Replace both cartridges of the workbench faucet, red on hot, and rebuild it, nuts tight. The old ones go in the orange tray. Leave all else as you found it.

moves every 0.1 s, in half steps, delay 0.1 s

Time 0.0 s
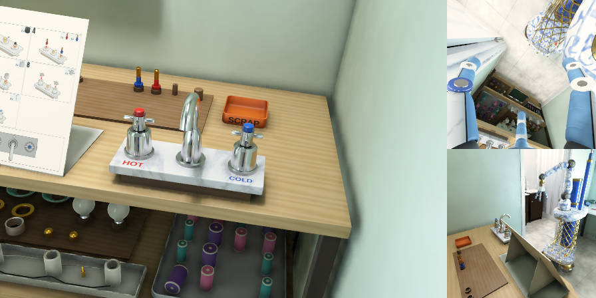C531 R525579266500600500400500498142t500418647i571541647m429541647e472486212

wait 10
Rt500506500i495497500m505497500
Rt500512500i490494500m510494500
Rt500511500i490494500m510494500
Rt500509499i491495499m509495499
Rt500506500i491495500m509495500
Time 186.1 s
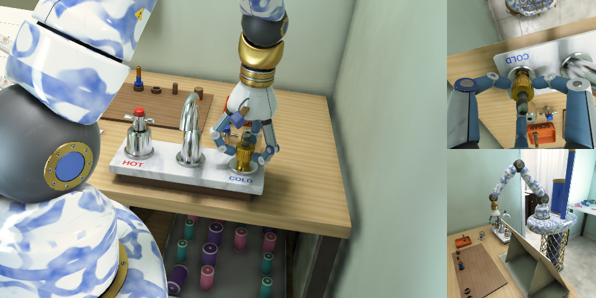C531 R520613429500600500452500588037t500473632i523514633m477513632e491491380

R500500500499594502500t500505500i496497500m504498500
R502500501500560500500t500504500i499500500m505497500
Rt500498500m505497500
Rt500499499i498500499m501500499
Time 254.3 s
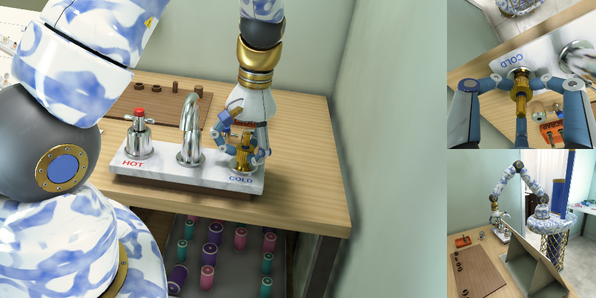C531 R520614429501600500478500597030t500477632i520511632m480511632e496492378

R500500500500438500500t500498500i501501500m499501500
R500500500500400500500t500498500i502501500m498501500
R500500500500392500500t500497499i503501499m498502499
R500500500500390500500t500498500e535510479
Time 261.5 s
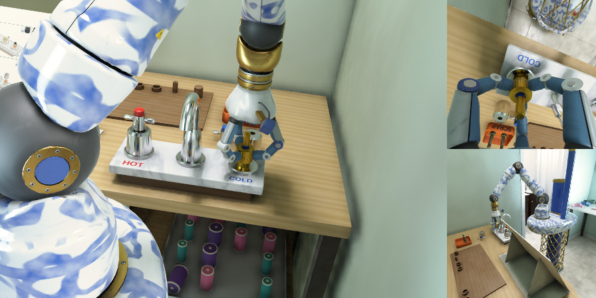C531 R519614429500600501405500530028t500477632i519509631m481513632e504494373

R501500502499532502500
R501500502499540502500
R501500502498542499500
R500500500500542500500
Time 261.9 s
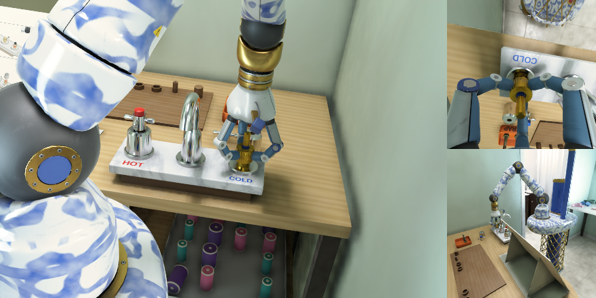C531 R519614429500600500415500553028t500477632i520508631m483514631e502493374

R500500500500544500500i472492479m521477477
R500500500499544502500
R502500501499542502500i471496479m519475476
R500500500500528500500
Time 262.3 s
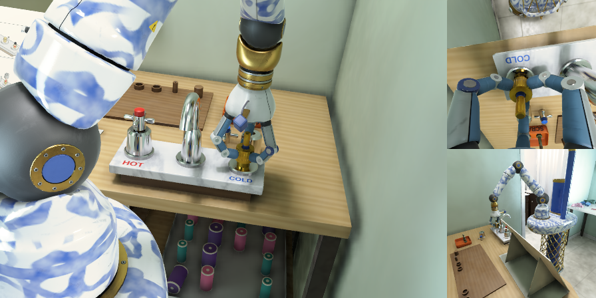C531 R519614429500600500435500576028t500478632i521506631m484515631e500493376

hold
Rt500520486i470497480m519474476
hold
Ri470498480m518473476
hold
Rt500517489i474497484m517476480
Rt500507496i490498495m508492494
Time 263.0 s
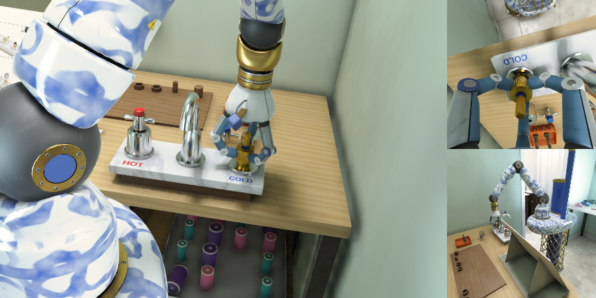C531 R519614429500600500437500578028t500478632i520507631m484515631e499493376

Rt500499500i500499500m501500500
Ri501500500m499501500
Rt500498500i501501500m498500500
Rt500498500i502501500m497500500
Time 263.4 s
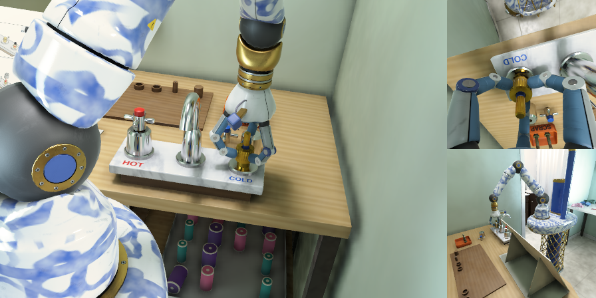C531 R519614429500600500438500579033t500475632i522507632m482517632e499493376

R500498500
R500488500t500493500i506506500m492502500
R500476500t500490504i510509506m487503506
R500456500t500490507i509509508m488503508
R502438501i506507506m492502506
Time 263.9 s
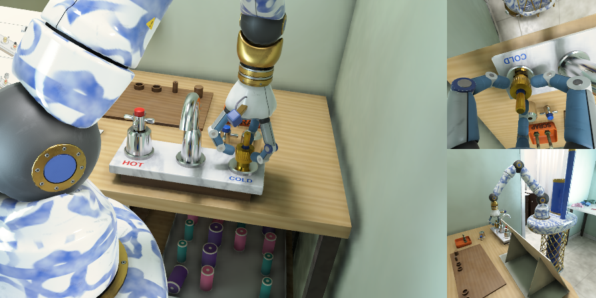C531 R519609429500600500438500579053t500465636i531515637m471519637e497490374

R502436501m496500503
R501446504
R504462516500496500500
R507478525500490500500
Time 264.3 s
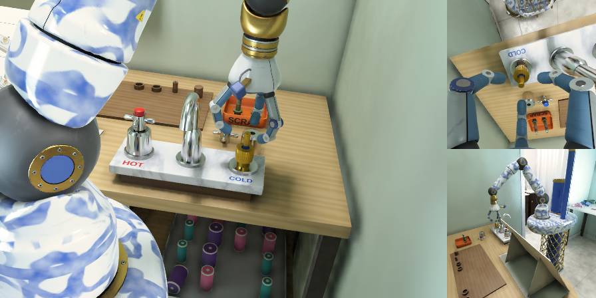C531 R520597431500600500438500578059t500463639i533519639m467519640e494487370

R510502545499480502500
R513520562499470502500t500499501
R516532580500464500500
R520538587501462498500
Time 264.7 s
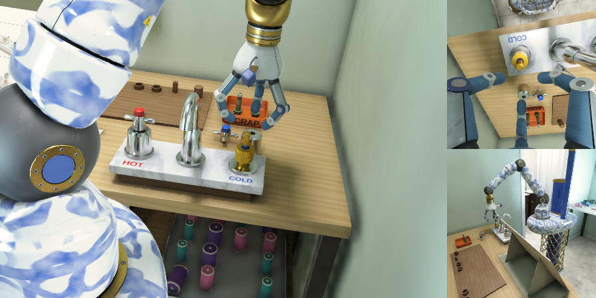C531 R523600443499600499423500564060t500462640i533519639m467519640e500494378

R518540585501464498500
R517536576502468501500
R513532562502472501500
R511532547502476499500
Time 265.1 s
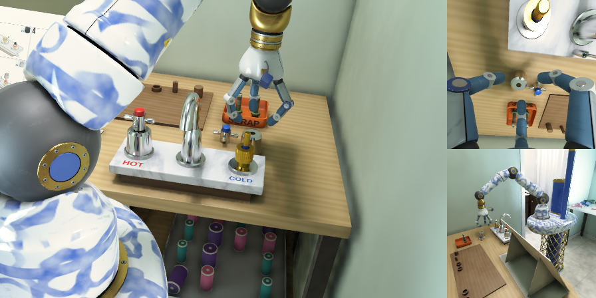C531 R526608459499600499410500544060t500462640i533519639m467519640e506508391

R505534533502484499500
R505534518
R502528509
R499518504
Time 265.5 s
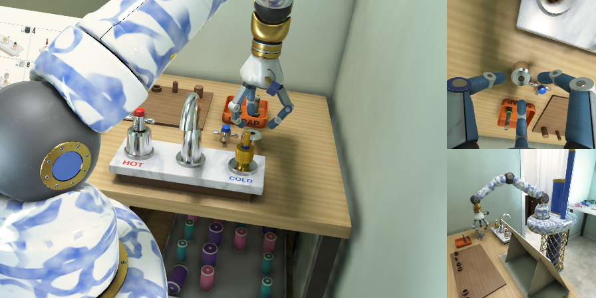C531 R527614464499600499407500537060t500462640i533519639m467519640e507515395

R500508500
hold
hold
hold
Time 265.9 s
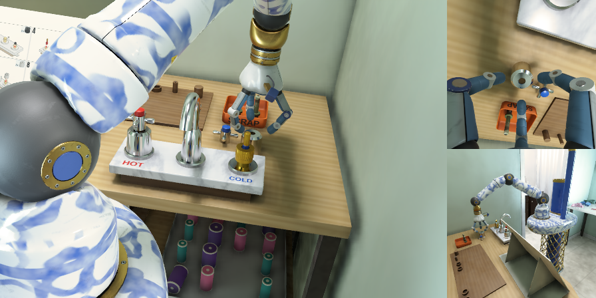C531 R527616464499600500407500537060t500462640i533519639m467519640e508515395

R500512500
R499526498
R499538498
R501544498t500502498i497499497m503499497
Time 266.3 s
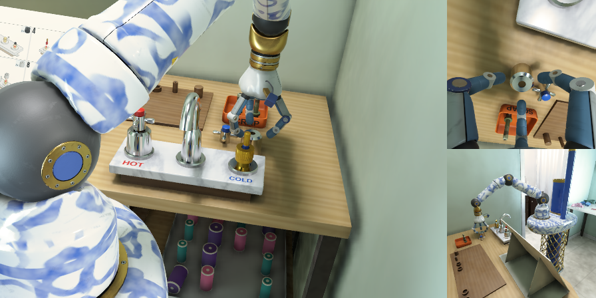C531 R527622464499600500407500537060t500462640i533519639m467519640e508517396

R500536500t500505493i495498494m504497494
R500524500t500505494i495498494m504497494
Ri496498496m504498496
R500502500i496497499m504498498
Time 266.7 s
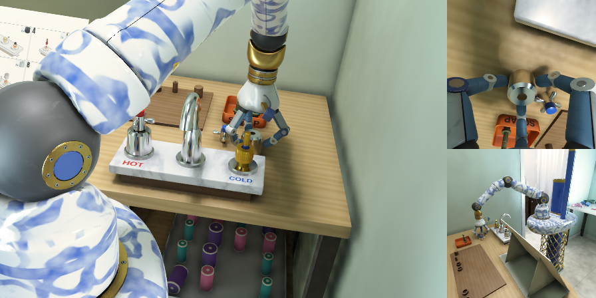C531 R527627464499600500407500537049t500467634i527516633m472516633e509520398

Rt500501499i496497500m504498499
Rt500502499i496497500m504498500
Rt500503499i500500499m501500500
Rt500503500i500501500
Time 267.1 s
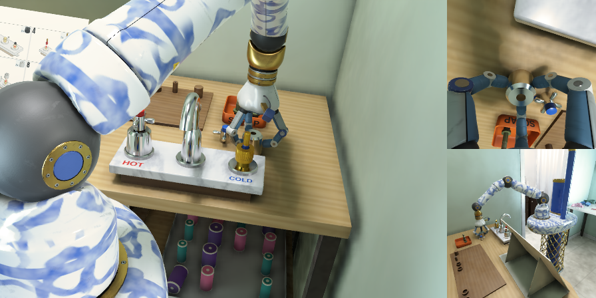C531 R527627464500600500407500537043t500470633i525514633m475515633e509520398

Rt500503500
Rt500501500i495497498m505497498
Rt500503498i490494495m510494495
Rt500506497i487492493m513492493
R500498500i488494494
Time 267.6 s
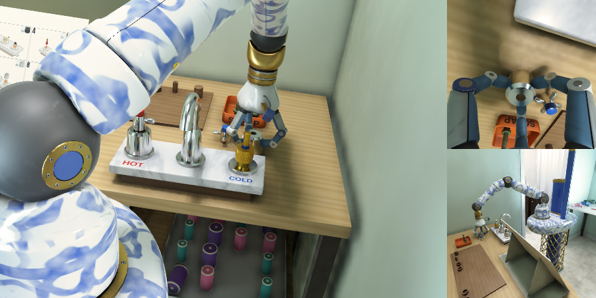C531 R527627464500600500407500537040t500470633i524512632m476513632e509520398

R500488500i489495495m511495495
R500474500
R500450500
R499428498e494464477
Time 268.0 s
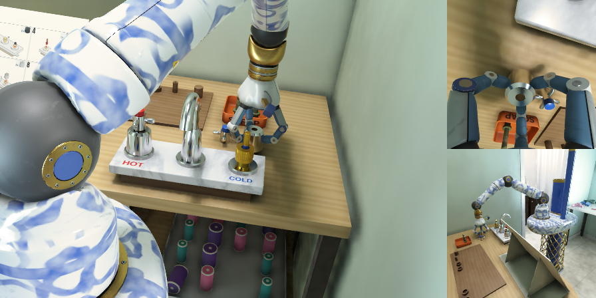C531 R527619464500600500407500537040t500470633i524513632m476513632e508517396

R498410487e493452469
R495406475e487442461
R490412455e482434449
R485422439e479430439
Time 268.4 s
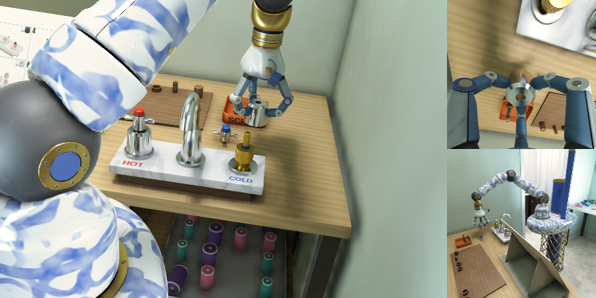C531 R526602459500600500407500537040t500470633i524513632m476513632e505505388

R484438422498500499500e476432432
R482456413
R482474413
R484486422
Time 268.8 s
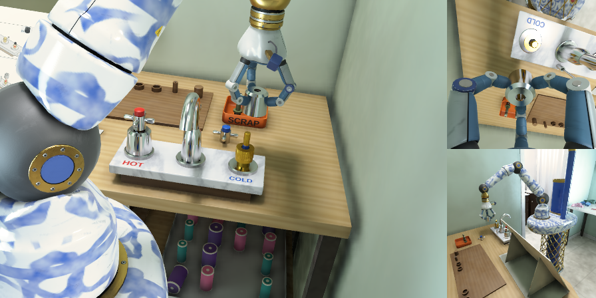C531 R522592442501600500407500537040t500470633i524513632m476513632e499491373

R486496435
R489506447
R493526467
R497542482
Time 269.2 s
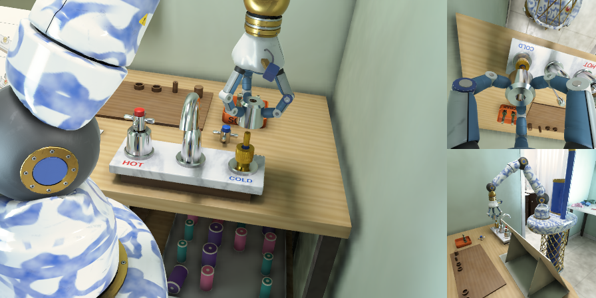C531 R520594430500600500407500537040t500470633i524513632m476513632e496486366

R499548496
R501540498
R500528500
R500516500
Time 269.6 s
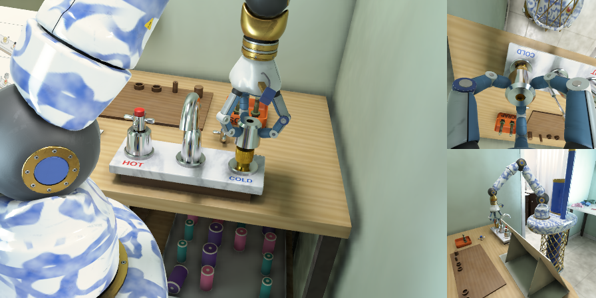C531 R520603430500600499407500537040t500470633i524513632m476513632e499489369

R500508500
hold
hold
Rt500507496i490495495m510495495
hold
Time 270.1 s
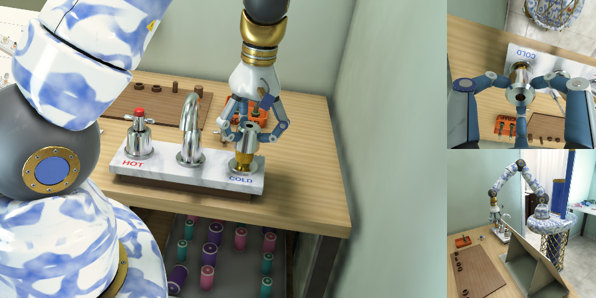C531 R520604429500600500407500537040t500470633i524513632m476513632e499489370

R498502499
R498508499
R498510499
R500510500
